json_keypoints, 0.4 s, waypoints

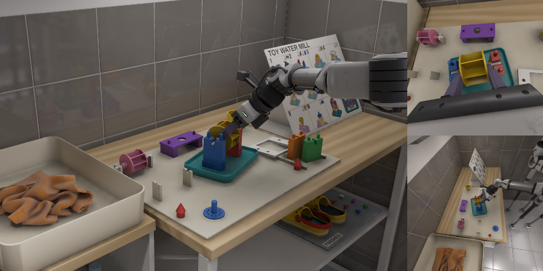R 703 207 108, 64 10 -76, 15 -99 0, 50. Base. Camera 27 1183 590, 57 -73 -38, -78 -62 2
{"arm": {"points": [626.1, 194.5, 199.6, 697.7, 241.3, 108.4, 708.5, 172.0, 108.3]}, "base": [0.0, 0.0, 0.000]}

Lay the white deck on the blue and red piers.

{"arm": {"points": [623.2, 194.2, 204.6, 694.0, 247.5, 113.4, 706.2, 164.1, 113.1]}, "base": [0.0, 0.1, 0.000]}
